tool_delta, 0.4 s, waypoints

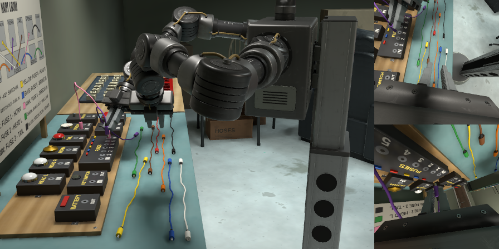R -248 410 1297, -33 66 -68, 88 -4 -47, 12. L -90 356 1154, 3 77 64, 100 0 -5, 23. Base. Camera 536, 0 30 95, 100 1 0

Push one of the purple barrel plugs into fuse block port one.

R510498547501499495489 L500499500500500500500 B500500500
